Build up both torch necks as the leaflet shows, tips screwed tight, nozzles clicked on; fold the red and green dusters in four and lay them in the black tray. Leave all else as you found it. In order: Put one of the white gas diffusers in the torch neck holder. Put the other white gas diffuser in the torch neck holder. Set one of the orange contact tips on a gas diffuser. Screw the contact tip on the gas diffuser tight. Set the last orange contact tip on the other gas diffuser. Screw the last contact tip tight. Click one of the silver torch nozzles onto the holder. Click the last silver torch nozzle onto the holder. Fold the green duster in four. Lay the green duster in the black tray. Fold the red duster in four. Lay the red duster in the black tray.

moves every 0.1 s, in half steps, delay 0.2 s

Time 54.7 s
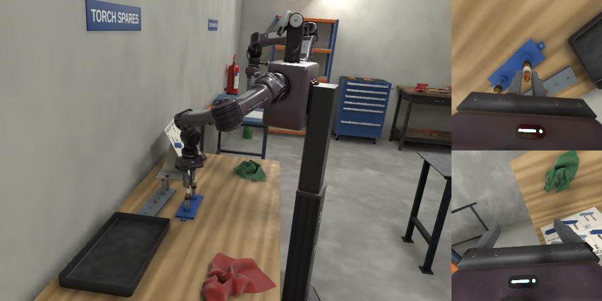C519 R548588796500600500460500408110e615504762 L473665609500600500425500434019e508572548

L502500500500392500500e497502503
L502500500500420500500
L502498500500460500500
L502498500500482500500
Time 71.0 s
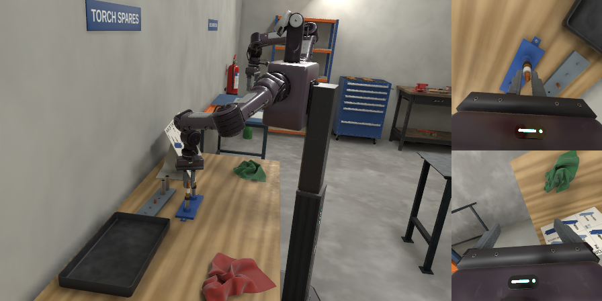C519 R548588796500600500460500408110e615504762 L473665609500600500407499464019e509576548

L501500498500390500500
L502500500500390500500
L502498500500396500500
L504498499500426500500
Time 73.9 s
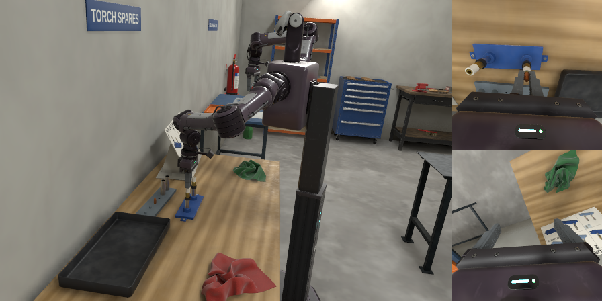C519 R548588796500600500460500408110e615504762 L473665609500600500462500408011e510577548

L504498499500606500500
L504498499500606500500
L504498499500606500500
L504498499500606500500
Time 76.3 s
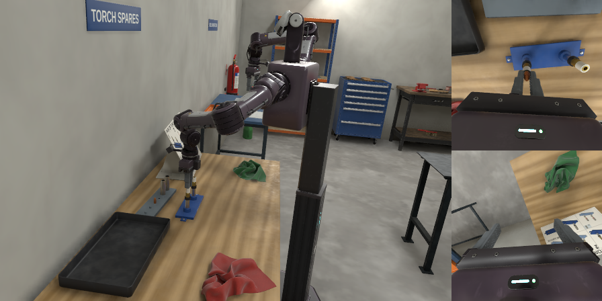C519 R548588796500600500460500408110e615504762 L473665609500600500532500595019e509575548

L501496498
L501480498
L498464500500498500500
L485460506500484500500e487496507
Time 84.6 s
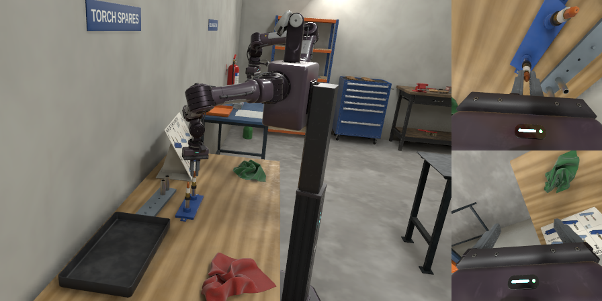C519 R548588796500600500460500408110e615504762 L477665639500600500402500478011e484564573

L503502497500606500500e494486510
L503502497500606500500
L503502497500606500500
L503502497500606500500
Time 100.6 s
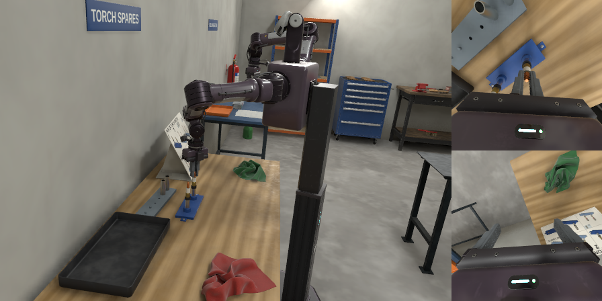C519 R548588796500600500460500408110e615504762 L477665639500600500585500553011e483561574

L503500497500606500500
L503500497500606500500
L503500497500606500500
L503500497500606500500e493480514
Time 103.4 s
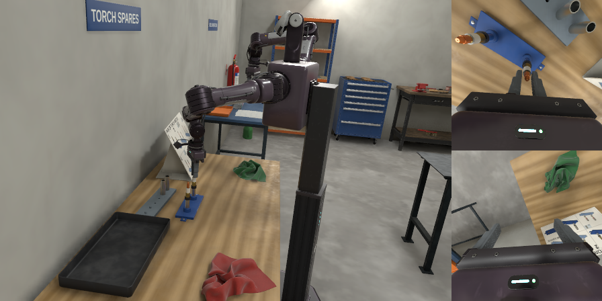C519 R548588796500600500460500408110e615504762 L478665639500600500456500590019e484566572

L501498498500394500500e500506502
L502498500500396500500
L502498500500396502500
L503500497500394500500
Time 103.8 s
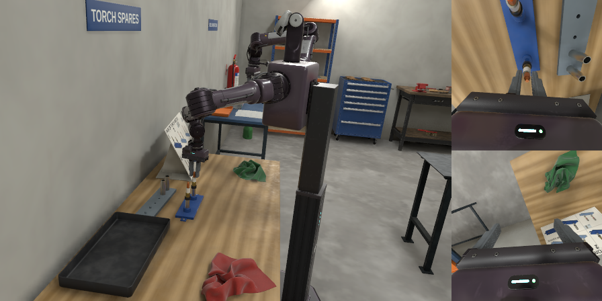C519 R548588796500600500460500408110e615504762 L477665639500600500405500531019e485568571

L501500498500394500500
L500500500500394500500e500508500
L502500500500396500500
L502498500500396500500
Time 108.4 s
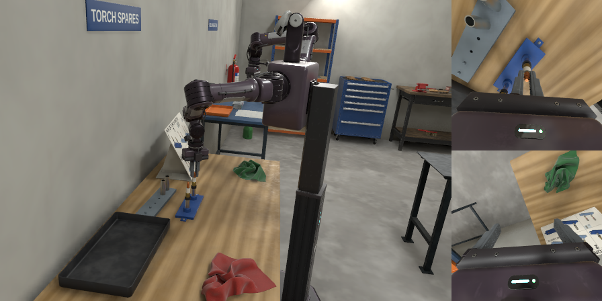C519 R548588796500600500460500408110e615504762 L477665639500600500597500524011e483561574

L503498497500594500500
L503498497500586500500e496486509
L504498499500574500500
L504498499500560500500
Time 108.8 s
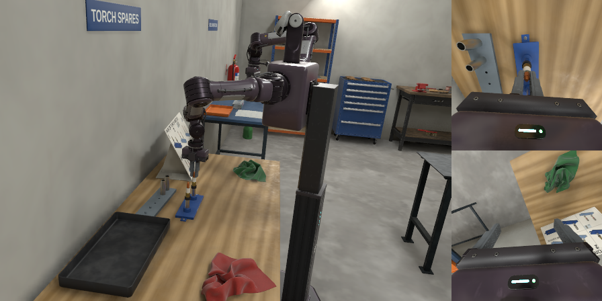C519 R548588796500600500460500408110e615504762 L477665639500600500593500463011e482559575

L503498497500536500500
hold
hold
L501500498500500500513
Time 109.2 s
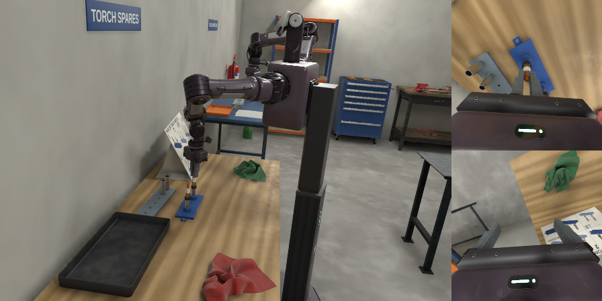C519 R548588797500600500460500408110e615504762 L477665639500600500573500432011e482557576

hold
hold
hold
hold
L501498498
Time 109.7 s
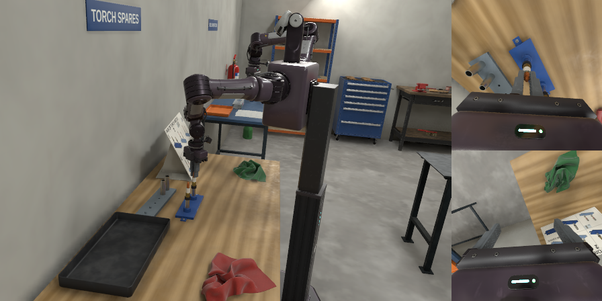C519 R548588796500600500460500408110e615504762 L477665639500600500573500432011e482557576

L501496498
L502482500
L500466500500498500500
L490456500500488500500
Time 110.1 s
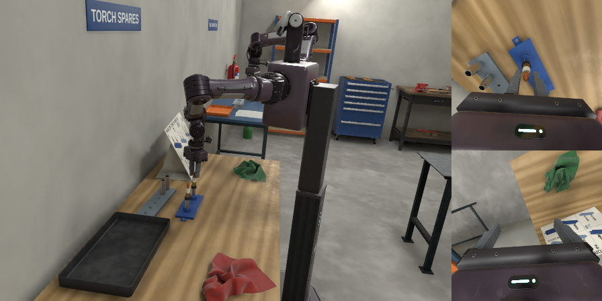C519 R548588796500600500460500408110e615504762 L478665639500600500573500432024e482557576

L482456502500474500500
L480472503500458500500
L480488503500448500500
L480498503500444500500e496502507
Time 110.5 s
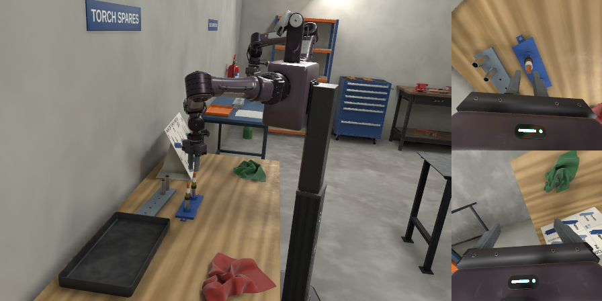C519 R548588796500600500460500408110e615504762 L476657639500600500580500439024e483554574

L478502501500444500500e494498510
L476504502500444500500
L476504504500444500500
L476504504500442500500
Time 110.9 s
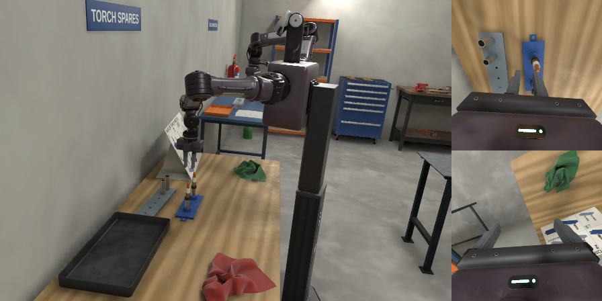C519 R548588796500600500460500408110e615504762 L470656640500600500597500477024e482554575

L476504502500442502500
L476506502500444502500
L474506502502444500503
L474504504502444500500
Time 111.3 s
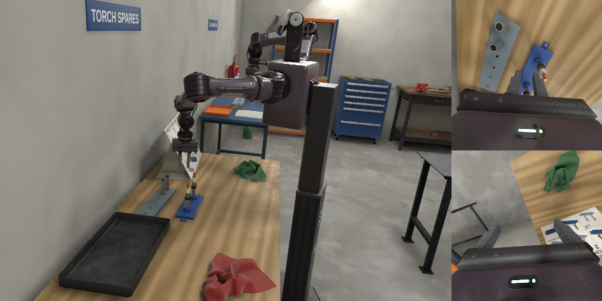C519 R548588796500600500460500408110e615504762 L464657641500600499597500526024e481556577

L476504504500444500507
L476504504500444502500
L476504502500444502511
L474504502500442500500e491504521
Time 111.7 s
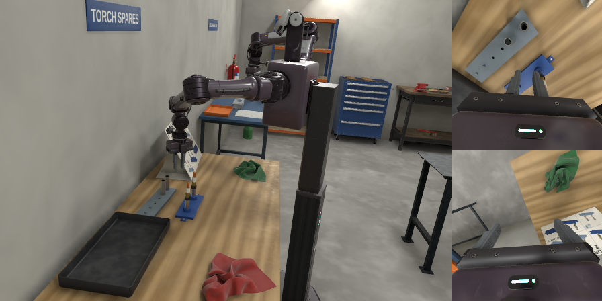C519 R548588796500600500460500408110e615504762 L458659643500600500577500564031e480559579

L476506502500442500504
L476504504500444500500
L476504504500444500500
L476506504500444500500
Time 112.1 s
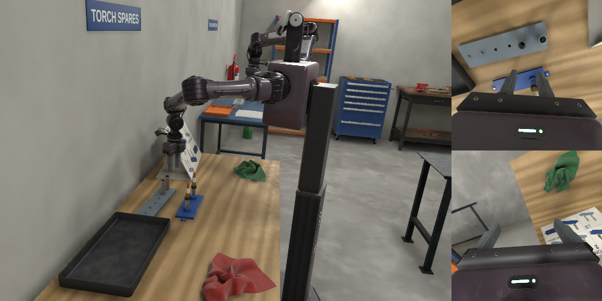C519 R548588796500600500460500408110e615504762 L453660643500600500547500588040e479560581

L478506501500444502500
L482506500500444502500
L482508502500444500500
L480516503500450500500
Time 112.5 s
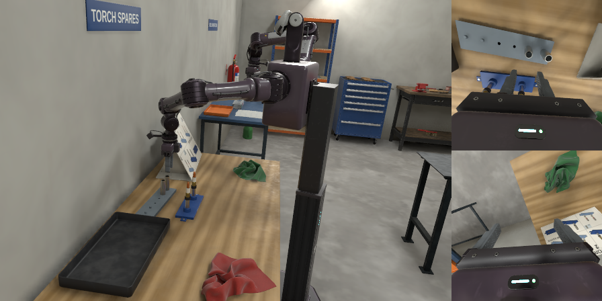C519 R548588796500600500460500408110e615504762 L447661645500600500500500600040e478563584

L480522503500458500500
L486530501500474500500
L492532500
L498522499
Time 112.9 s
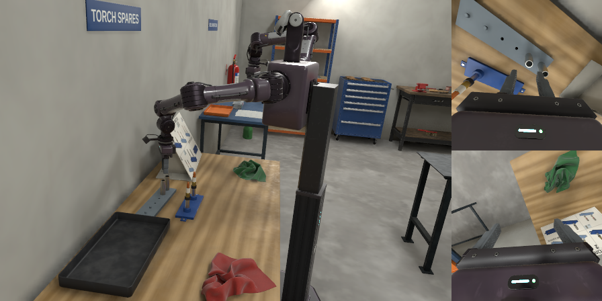C519 R548588796500600500460500408110e615504762 L442666646500600500465500594040e478567588

hold
L501498498
hold
hold
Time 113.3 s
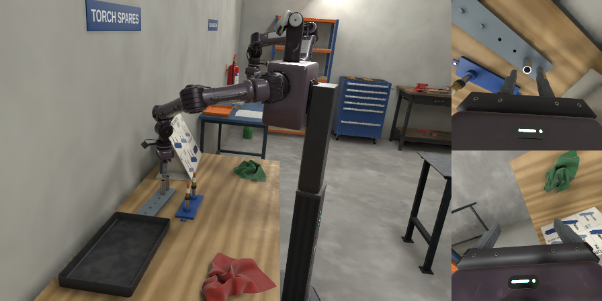C519 R548588796500600500460500408110e615504762 L442670646500600500464500593040e478568589

hold
L502508500
L502520500
L502530500
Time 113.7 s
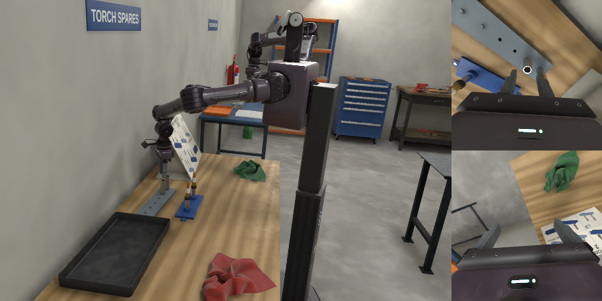C519 R548588796500600500460500408110e615504762 L441670646500600500464500593040e478569589

L502536500
L504540499e498516519
L501540498e498514519
L501538498
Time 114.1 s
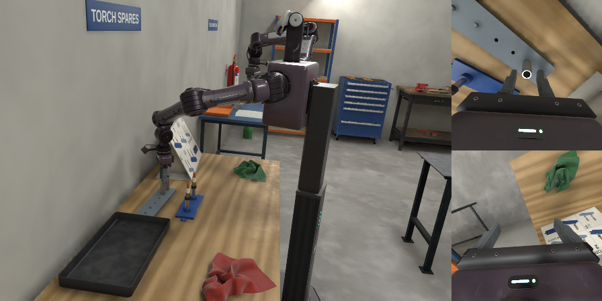C519 R548588796500600500460500408110e615504762 L442677646500600500464500593040e478571591

L501536498
L501528498
L502518500
L501508498
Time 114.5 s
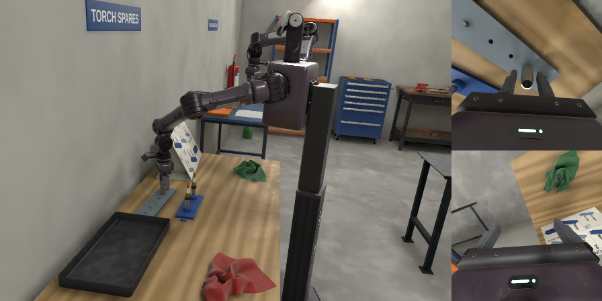C519 R548588796500600500460500408110e615504762 L441686646500600500464500593040e478576595

hold
L501498498
L502498500500500500460
hold
hold
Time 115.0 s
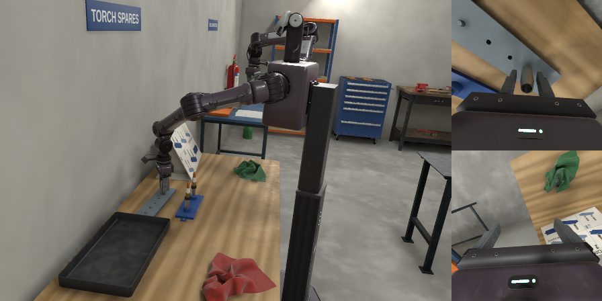C519 R548588796500600500460500408110e615504762 L442687646500600500464500593040e478576595

hold
hold
hold
hold
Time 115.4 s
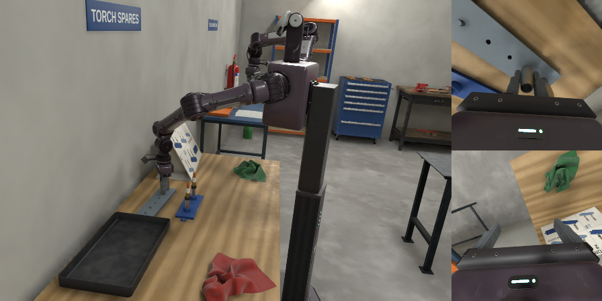C519 R548588796500600500460500408110e615504762 L442687646500600500464500593024e478576596

hold
L501490498
L501476498
L502448500
L503422497
L506406492
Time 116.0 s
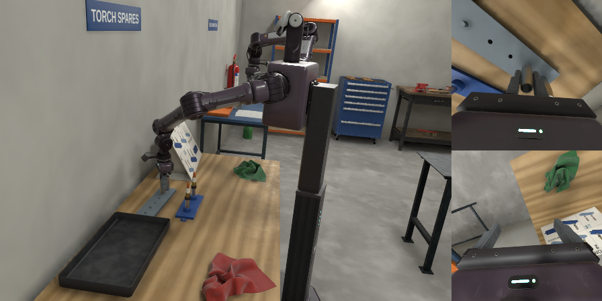C519 R548588796500600500460500408110e615504762 L441684646500600500464500593024e478575595

L515400484
L528404471
L541414455e519458440
L550428441e530462429
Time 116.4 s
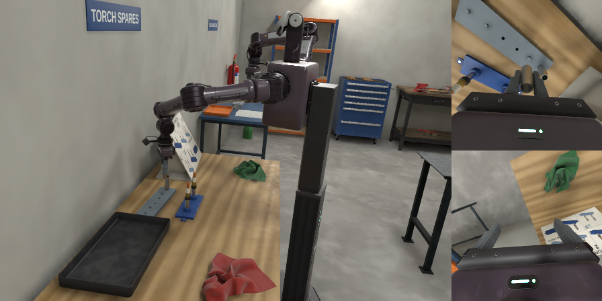C519 R548588796500600500460500408110e615504762 L443663644500600500464500593024e478567587

L557442431e536464428
L564458425e545472423
L570472422e557484421
L571482419
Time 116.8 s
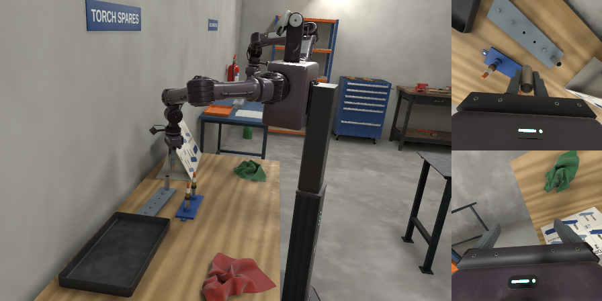C519 R548588796500600500460500408110e615504762 L456648629500600500464500593024e488557566

L570490422
L558506435500500500500
L544522450
L525536474
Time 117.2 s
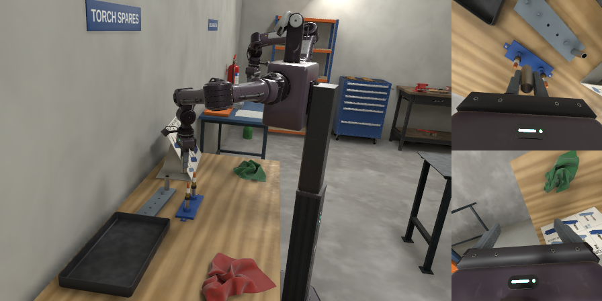C519 R548588796500600500460500408110e615504762 L469645614500600500464500593024e500557553

L508542492
L500540500
L500536502
L504526499
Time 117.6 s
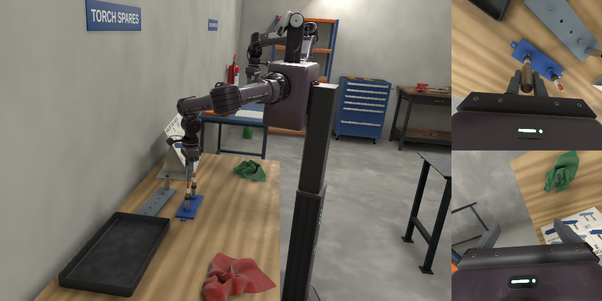C519 R548588796500600500460500408110e614504762 L473654609500600500464500593024e506559548

L503516497
hold
L502500500
hold
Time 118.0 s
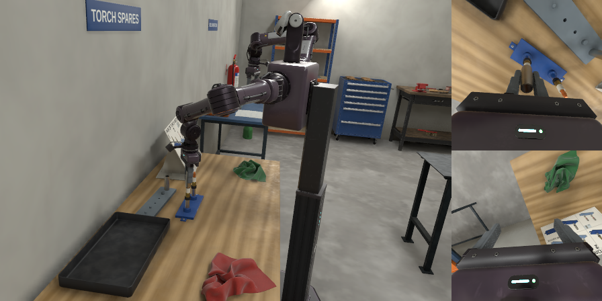C519 R548588796500600500460500408110e615504762 L473659609500600500464500593024e504560549

hold
hold
hold
L502502500
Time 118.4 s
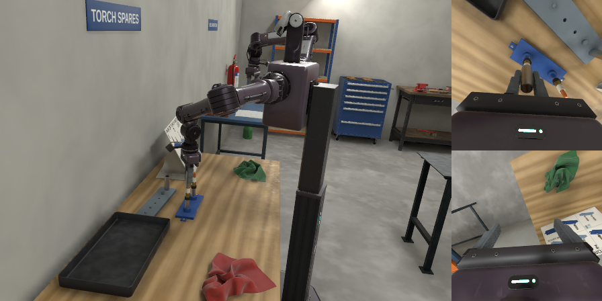C519 R548588796500600500460500408110e614504762 L473659609500600500464500593024e504560549

L502508500
L502510500
L502510500
L502510500
L501510498
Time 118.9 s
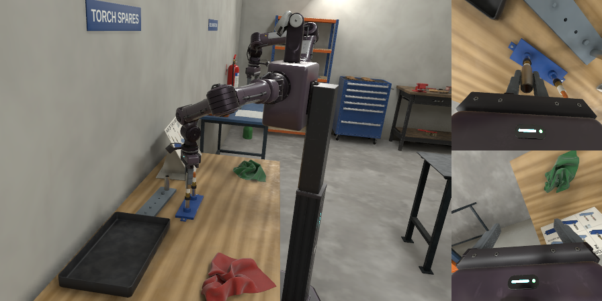C519 R548588796500600500460500408110e615504762 L473661609500600500464500593024e504560550

L502510500
L502510500
L502510500
L504510499
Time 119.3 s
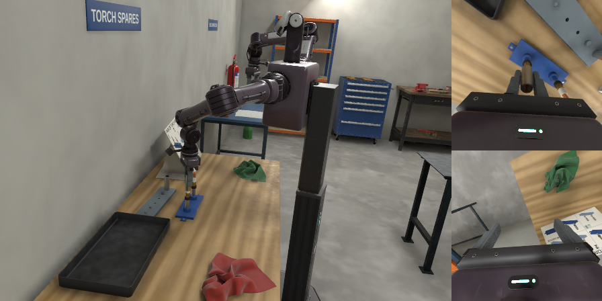C519 R548588796500600500460500408110e615504762 L473664609500600500464500593024e503561550

L502510500
L500508500
L502508500
hold
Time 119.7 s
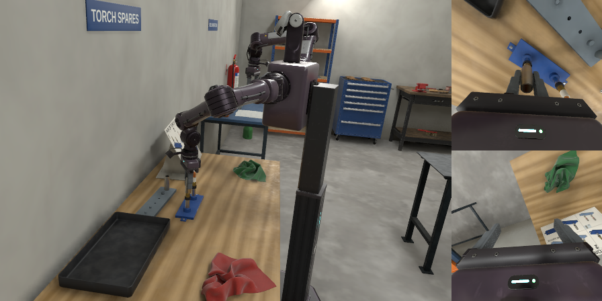C519 R548588796500600500460500408110e615504762 L473666609500600500464500593024e502561551

L501502498
hold
hold
hold
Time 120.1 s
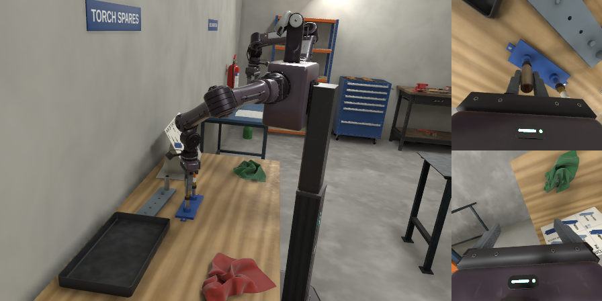C519 R548588796500600500460500408110e615504762 L473667609500600500464500593024e502562551

hold
L501504498
L501510498
L501512498
L501514498
L501514498
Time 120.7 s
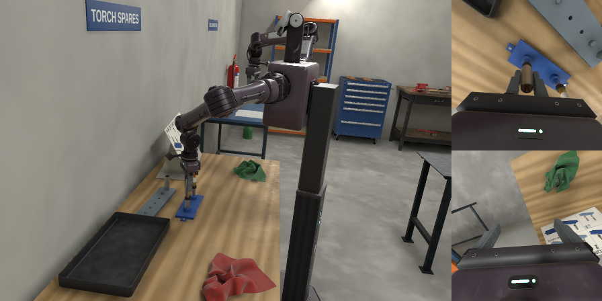C519 R548588796500600500460500408110e615504762 L473669609500600500464500593024e501562551

L501514498
L501518498
L501522498
hold
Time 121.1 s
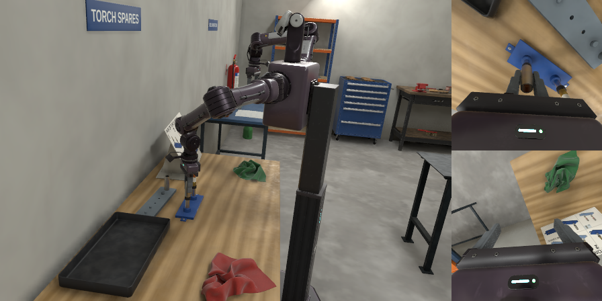C519 R548588796500600500460500408110e614504762 L473670609500600500464500593024e501562552

hold
L501508498
L501502498
L501498498
L501494498
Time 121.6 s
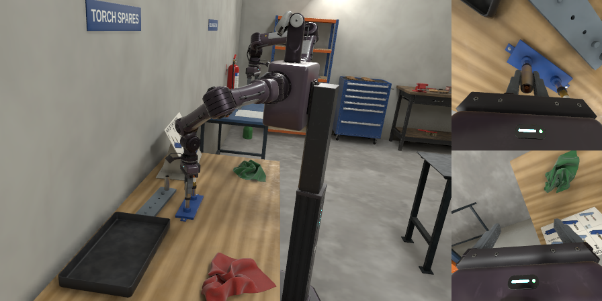C519 R548588796500600500460500408110e614504762 L473671609500600500464500593024e500563552

hold
hold
L504498499
hold
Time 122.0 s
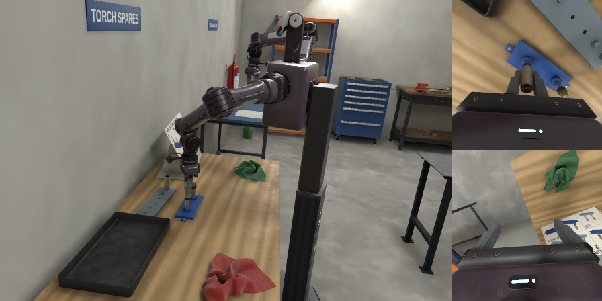C519 R548588796500600500460500408110e615504762 L473671609500600500464500593024e501563552

hold
hold
L502498500
hold
hold
hold
L502498500500500500516
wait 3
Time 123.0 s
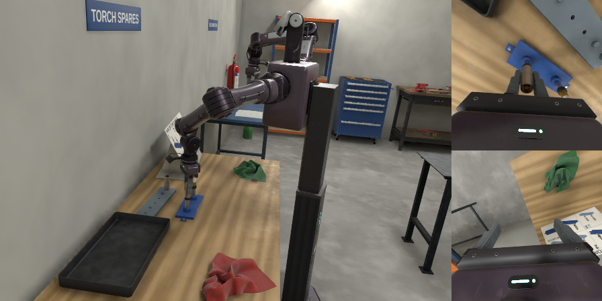C519 R548588796500600500460500408110e615504762 L473671609500600500464500593024e501563552

hold
hold
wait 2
L501482498
L502458500
